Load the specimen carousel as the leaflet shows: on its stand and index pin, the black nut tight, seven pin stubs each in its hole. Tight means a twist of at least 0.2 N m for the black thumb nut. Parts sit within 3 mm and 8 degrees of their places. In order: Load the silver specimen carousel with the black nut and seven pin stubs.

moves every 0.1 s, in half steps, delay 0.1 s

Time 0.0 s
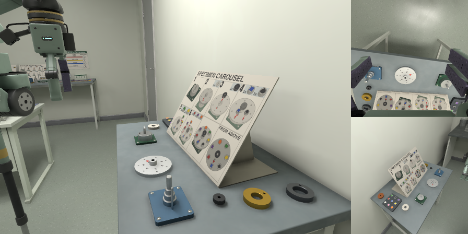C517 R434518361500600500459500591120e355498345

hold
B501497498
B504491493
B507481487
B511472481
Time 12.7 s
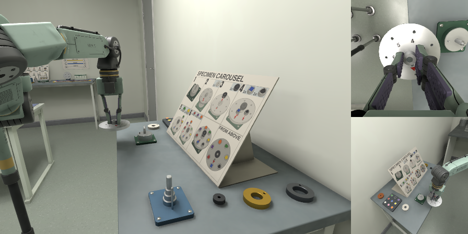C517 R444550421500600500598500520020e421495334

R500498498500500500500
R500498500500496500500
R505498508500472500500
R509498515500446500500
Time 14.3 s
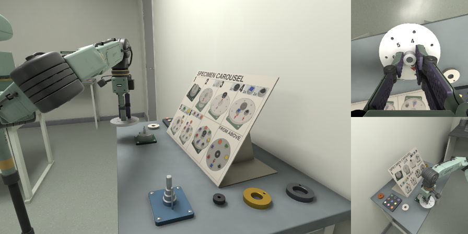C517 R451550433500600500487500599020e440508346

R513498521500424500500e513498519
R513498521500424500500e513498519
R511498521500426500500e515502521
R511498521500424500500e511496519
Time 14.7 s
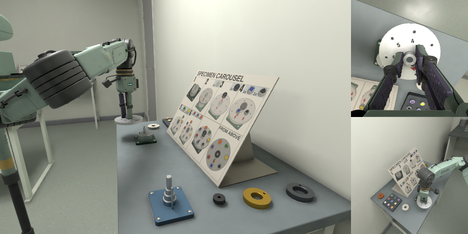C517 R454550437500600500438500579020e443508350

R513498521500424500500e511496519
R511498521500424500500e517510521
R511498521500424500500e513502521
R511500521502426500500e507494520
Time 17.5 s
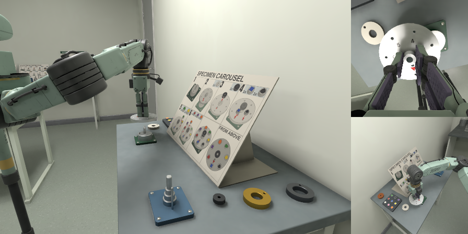C517 R469550442500600501498501400020e448508358

R512514437e475516454
R506518468e488516475
R501514490500500500500e495508490
hold
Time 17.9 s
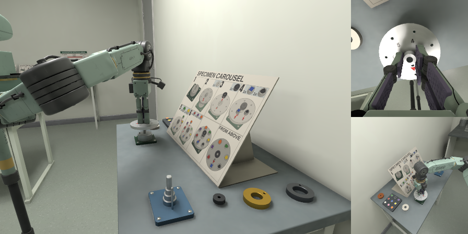C517 R471553430500600500499500400020e442511347

R500498500
hold
R500500502
R500504500
R500508500
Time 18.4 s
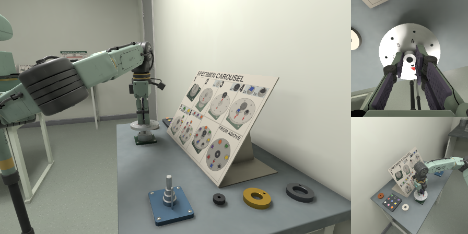C517 R471553430500600500499500400020e442511347

R500510500
R500510500
R500510500
R500512500
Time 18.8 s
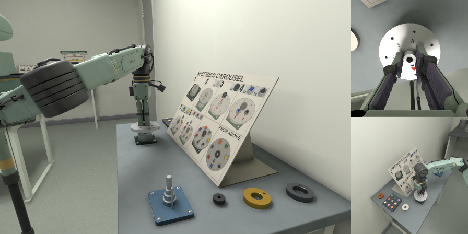C517 R471555430500600500499500400020e442512346

R502514500
R502512500
R502510500
R502512500
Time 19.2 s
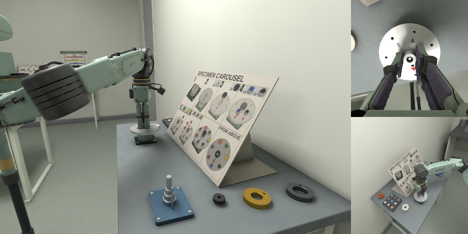C517 R470558430500600500499500400020e442514346

R502512500
R502510500
R504508500
R504506500
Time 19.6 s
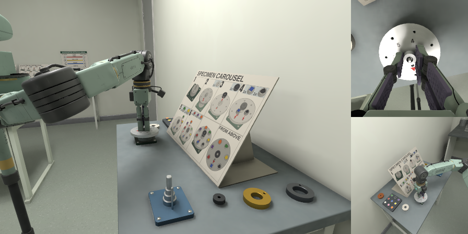C517 R470560430500600500499500400020e442515346

hold
hold
R500498500
hold
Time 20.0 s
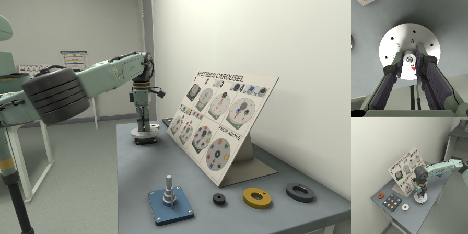C517 R470561430500600500499500400020e442515346

hold
hold
R502500500500500500522
hold
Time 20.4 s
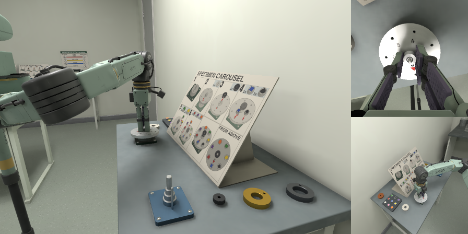C517 R470561430500600500499500400021e442515346

hold
hold
hold
hold
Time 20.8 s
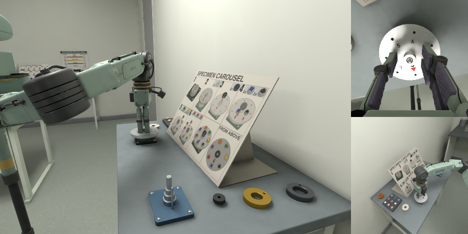C517 R471561430500600500499500400042e442515346

R500494500
R500478500
R506460494
R516446473500502500500e479458491
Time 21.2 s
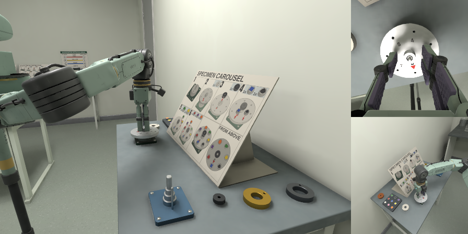C517 R471558430500600500499500400042e442515346

R531444448500508500500e462442478
R547458425500520500500e458460467
R558476410500530500500e461484463
R561492400500534500500e465500462
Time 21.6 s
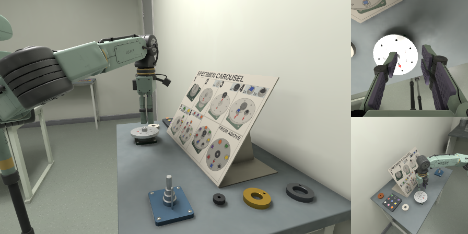C517 R478548419500600500490500401042e436506342

R559498402500534500500e470504468
R560500402498536500500e474504474
R561500402498536500500e479504479
R561500400498536498500e483502483
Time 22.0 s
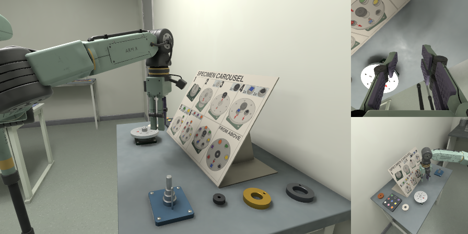C517 R490547398500600500466500406042e430507335

R560500402500536498500e487500489
R561500400500536498500e493502492
R561500400498536500500e500504500
R560500404498534500500e506502506
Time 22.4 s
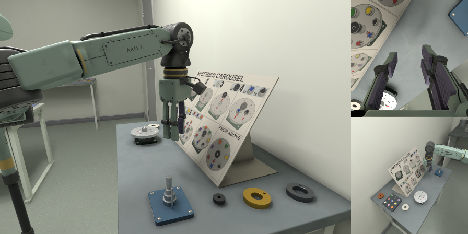C517 R503547378500600501443501418042e427507333

R561500402498536498500e511502509
R561502402498536498500e517502515
R562508404498536498500e523506520
R560518408498534498500e530510524
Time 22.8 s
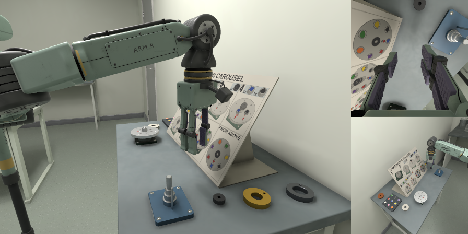C517 R515548357499600501424500435042e430508335

R554536414498530498500e532520524
R543562431498518498500e529532516
R533574454e518538507
R519568479e504532496
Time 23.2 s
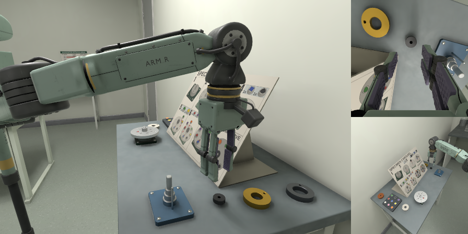C517 R525556341499600501414499449042e436512340

R508546495
hold
R500506502
hold
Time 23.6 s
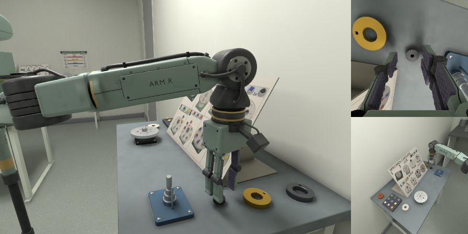C517 R526564339500600500414500449042e437517339

hold
R494512502
R490522503
R490530503
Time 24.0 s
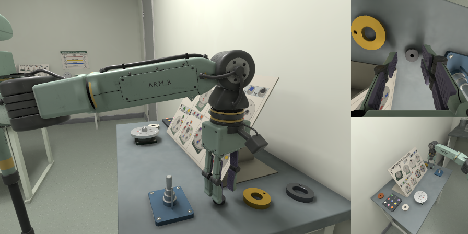C517 R526565340500600500414500449042e436517338

R496526502
R500518502
R500508500
hold
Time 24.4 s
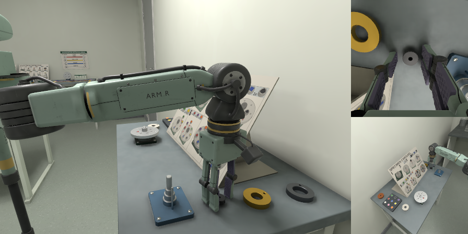C517 R525570340500600500414500449042e435520336

R500500500500500500460
R500500500500500500460
R500500500500500500460
R500500500500500500461
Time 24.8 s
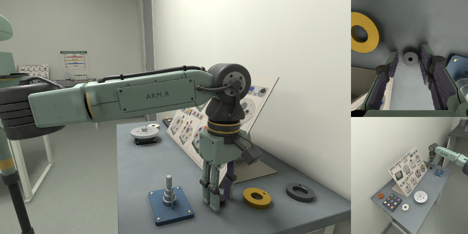C517 R525570340500600500414500449036e435520336

hold
hold
hold
hold
